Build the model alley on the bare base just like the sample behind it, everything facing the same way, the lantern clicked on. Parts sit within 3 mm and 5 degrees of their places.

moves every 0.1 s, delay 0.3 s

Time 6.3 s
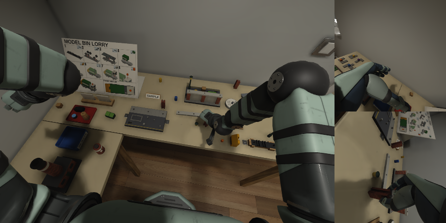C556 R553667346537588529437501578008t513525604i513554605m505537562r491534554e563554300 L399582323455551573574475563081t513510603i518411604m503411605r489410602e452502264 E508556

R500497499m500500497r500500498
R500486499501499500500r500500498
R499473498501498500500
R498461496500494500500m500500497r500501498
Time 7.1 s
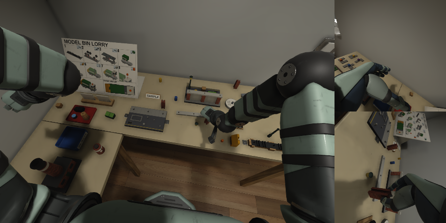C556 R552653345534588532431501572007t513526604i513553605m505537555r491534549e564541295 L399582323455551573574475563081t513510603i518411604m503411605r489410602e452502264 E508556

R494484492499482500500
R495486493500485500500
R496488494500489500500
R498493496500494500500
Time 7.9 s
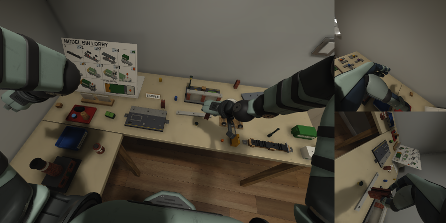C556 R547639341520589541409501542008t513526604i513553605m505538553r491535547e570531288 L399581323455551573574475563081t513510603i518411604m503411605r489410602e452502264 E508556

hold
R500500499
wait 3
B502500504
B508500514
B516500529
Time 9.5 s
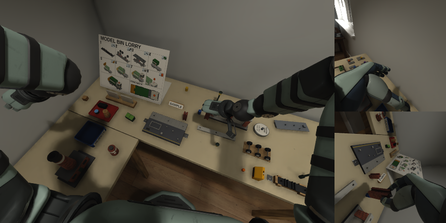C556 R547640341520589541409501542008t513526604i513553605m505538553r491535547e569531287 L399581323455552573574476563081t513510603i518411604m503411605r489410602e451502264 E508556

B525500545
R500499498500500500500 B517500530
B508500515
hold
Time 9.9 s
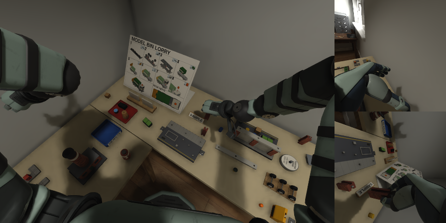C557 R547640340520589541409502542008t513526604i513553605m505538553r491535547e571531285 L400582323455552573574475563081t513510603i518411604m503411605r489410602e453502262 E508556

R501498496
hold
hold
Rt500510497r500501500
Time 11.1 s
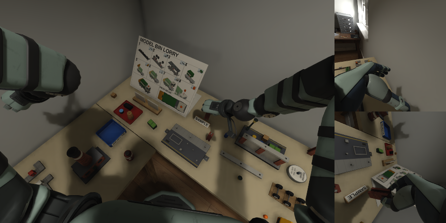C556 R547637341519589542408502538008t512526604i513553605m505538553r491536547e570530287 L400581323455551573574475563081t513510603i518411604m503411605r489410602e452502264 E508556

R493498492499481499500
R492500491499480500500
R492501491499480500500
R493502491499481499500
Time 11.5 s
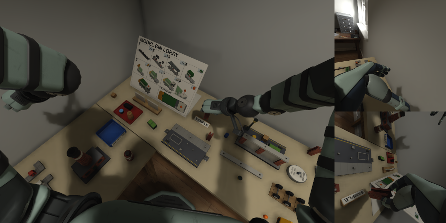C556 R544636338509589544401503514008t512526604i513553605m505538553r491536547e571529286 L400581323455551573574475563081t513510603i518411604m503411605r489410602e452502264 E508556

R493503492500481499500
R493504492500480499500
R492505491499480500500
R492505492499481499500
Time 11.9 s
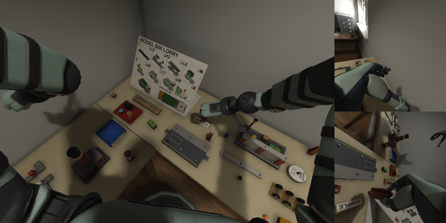C556 R541637335499590544401503490008t512526604i513553605m505538553r491536547e571532288 L400581323455551573574475563081t513510603i518411604m503411605r489410602e452502264 E508556

R492506492499481499500
R492507492500480499500
R492509492500480499500
R493510492500481499500
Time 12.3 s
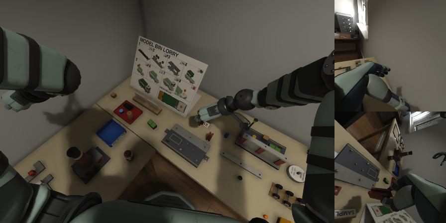C556 R537639332487590541407504462008t512526604i513553605m505538553r491536547e569535291 L400581323455551573574475563081t513510603i518411604m503411605r489410602e452502264 E508556

R493512492500481499500
R492516492500480499500
R492519493500481499500
R493524493500484499500
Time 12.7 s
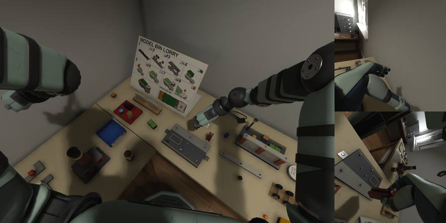C556 R533644329476591535424505435008t512526604i513553605m505538553r491536547e566541294 L400581323455551573574475563081t513510603i518411604m503411605r489410602e452502264 E508556

R495528494500487500500
R497524496500493500500
R500517498
R500509499
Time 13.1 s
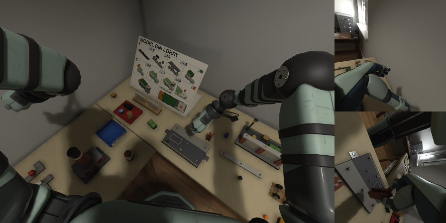C556 R531655326470591529440505420008t512526604i513553605m505538553r491536547e562551299 L400582323455551573574475563081t513510603i518411604m503411605r489410602e452502264 E508556

hold
R500500499
hold
hold
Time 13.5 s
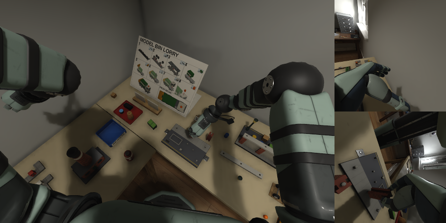C556 R530658326470591529440506420008t512526604i513553605m505538553r491536547e561555300 L399581323455551573574475563081t513510603i518411604m503411605r489410602e452502264 E508556

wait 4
R500499498
hold
hold
hold
R500500500499500502500
R500501500498500505500
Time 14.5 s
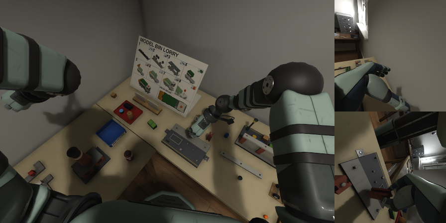C556 R531658326470591529440506420008t512526604i513553605m505538553r491536547e561555300 L400581323455551573574475563081t513510603i518411604m503411605r489410602e452502264 E508556

R502501500498501506500
R502500500499501506500
hold
R500500499
hold
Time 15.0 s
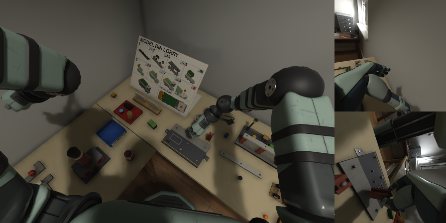C556 R531659327464589527439499420008t512526604i513553605m505538553r491536547e566559300 L400581323455551573574475563081t513510603i518411604m503411605r489410602e452502264 E508556

hold
hold
hold
hold
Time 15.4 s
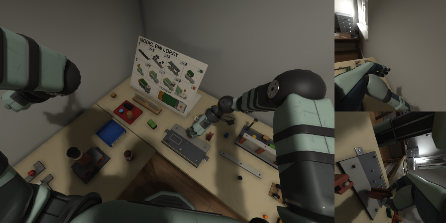C556 R531659327463589527439499420008t512526604i513553605m505538553r491536547e567559300 L400581323455551573574475563081t513510603i518411604m503411605r489410602e452502264 E508556

R500501499
R500503499500500501500
R500503499
R501502499
R501503499
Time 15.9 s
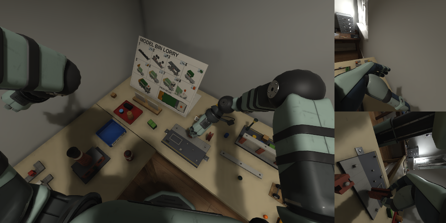C556 R531660327462589527439498420008t512526604i513553605m505538553r491536547e567560300 L400581323455551573574475563081t513510603i518411604m503411605r489410602e452502264 E508556

R500504499
R500505499
R500505499
R500505499
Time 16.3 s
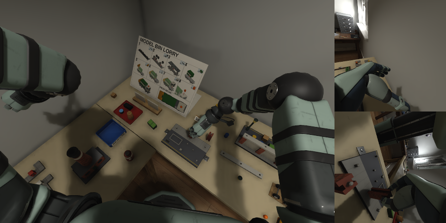C556 R531661327462588527439498420008t512526604i513553605m505538553r491536547e567562300 L400581323455551573574475563081t513510603i518411604m503411605r489410602e452502264 E508556

R500505499
hold
R500501498
R500499499
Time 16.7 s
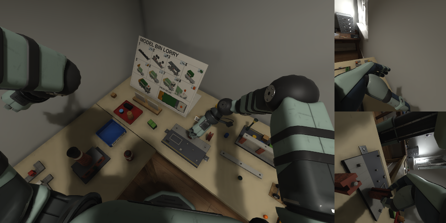C556 R531664327462588527440498420008t512526604i513553605m505538553r491536547e567564301 L400581323455551573574475563081t513510603i518411604m503411605r489410602e452502264 E508556

Rt502510497
hold
hold
hold
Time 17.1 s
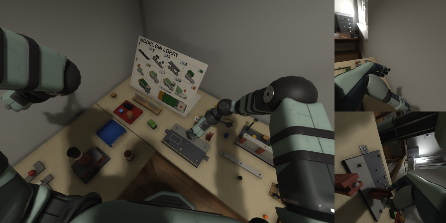C556 R531664327462588527439498420008t512526604i513553605m505538553r491536547e567564301 L400581323455551573574475563081t513510603i518411604m503411605r489410602e452502264 E508556

hold
Rt501507498i501493498
R500499498t500502500i500498500
Rt500499500i500501500
R500498499
Rt500499500i500501500
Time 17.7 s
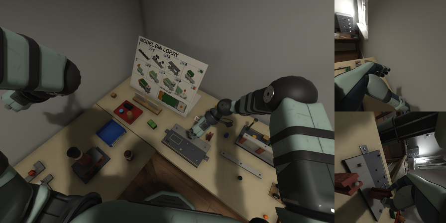C556 R531664327462588527439498420008t513525604i513554605m505538553r491536547e567564301 L400581323455551573574475563081t513510603i518411604m503411605r489410602e452502264 E508556

R500499499t500499500
Rt500497500i500503500
hold
Rt500497500m500499502r500499502
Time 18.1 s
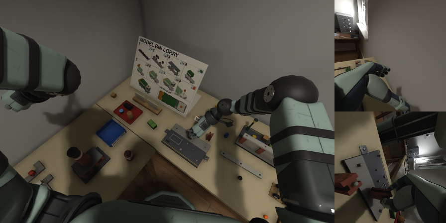C556 R531663327462588527439498420011t512523604i513556605m505538553r491536547e567564301 L400581323455551573574475563081t513510603i518411604m503411605r489410602e452502264 E508556

R500497499m500499505r500499504
R500488499t500495500i500504500r500499504
R502477499500501500500t500494500i500506500m500500505r500499505
R511470501500505500500m500500505r500499504
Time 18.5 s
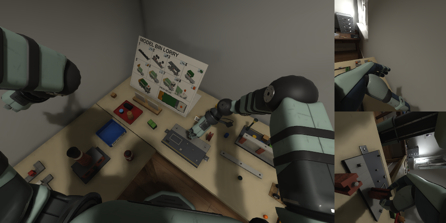C556 R531663327462588527439498420015t512520604i513558605m505537556r491535550e567564301 L400581323455551573574475563081t513510603i518411604m503411605r489410602e452502264 E508556

R522469505500509500500r500499504
R536474510500514500500
R546481513500518500500
R550487514500520500500
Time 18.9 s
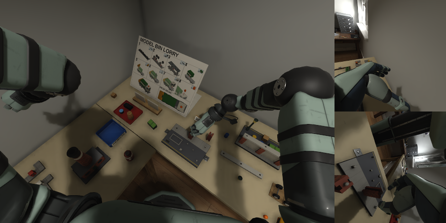C556 R535653328464588530434498425023t512515604i513564605m505537561r491534554e570554298 L400582323455551573574475563081t513510603i518411604m503411605r489410602e452502264 E508556

R550491514500520500500
R550493514501519499500
R550495514501520499500
R549496514501520500500
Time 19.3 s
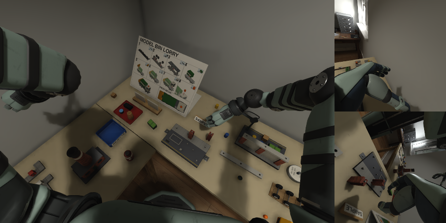C556 R558646335475589539415498448023t512515604i513564605m505537562r491534555e583551293 L399581323455551573574475563081t513510603i518411604m503411605r489410602e452502264 E508556

R549497515500520500500
R549497515500520499500
R549498515500520499500
R548498515501520500500
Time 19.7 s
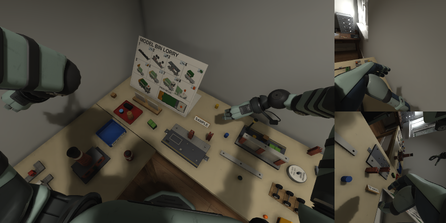C556 R579645342487589545403499474023t512515604i513564605m505537562r491534555e595553287 L399581323455551573574475563081t513510603i518411604m503411605r489410602e452502264 E508556

R546498514501519500500
R538498511501515499500
R527497508500511499500
R514497504500506500500
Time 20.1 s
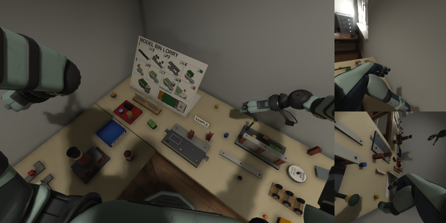C556 R599645348500588547400500501023t512515604i513564605m505537562r491534555e603558281 L399581323455551573574475563081t513510603i518411604m503411605r489410602e452502264 E508556

hold
hold
hold
hold
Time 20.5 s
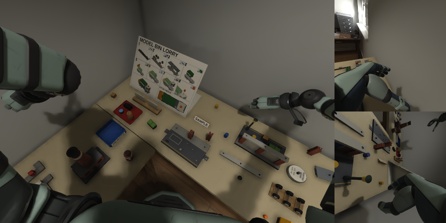C556 R605644350504588546400500509023t512515604i513564605m505537562r491534555e606560279 L399581323455551573574475563081t513510603i518411604m503411605r489410602e451502264 E508556

R498499499
R497499499
hold
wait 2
R492500495500503500500
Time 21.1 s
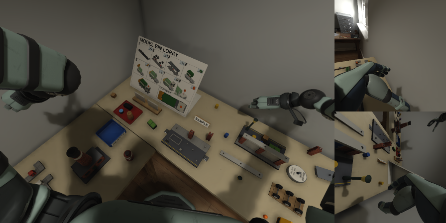C556 R604644350504588547400500509023t512515604i513564605m505537562r491534555e606560280 L399581323455551573574475563081t513510603i518411604m503411605r489410602e452502264 E508556

R486502490500507500500
R477502484500511499500e493472498
R471501479500514499500e491468496
R467500475500516500500e488469497
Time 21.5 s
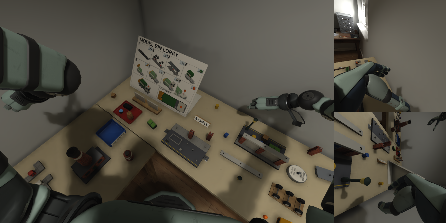C556 R602645348506588546401499513023t512515604i513564605m505537562r491534555e604556280 L399581323455551573574475563081t513510603i518411604m503411605r489410602e451502264 E508556

R465503473500518500500e488475498
R465508473500518500500
R466514474500517500500
R469523477500515500500
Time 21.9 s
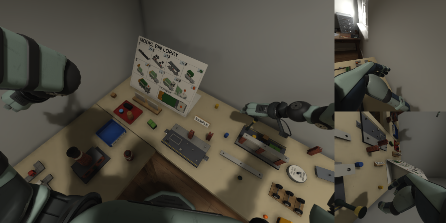C556 R588646338518588544408500538023t512515604i513564605m505537562r491534555e600543278 L399581323455551573574475563081t513510603i518411604m503411605r489410602e452502264 E508556

R474531480500513500500
R484533488500508500500
R493532494500504500500
R498525498
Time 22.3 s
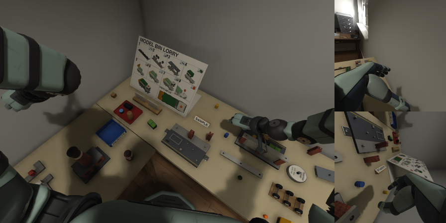C556 R578655330526588539416500555023t512515604i513564605m505537562r491534555e598546282 L400581323455551573574475563081t513510603i518411604m503411605r489410602e452502265 E508556

R499518499
R500509499
R499504499
hold
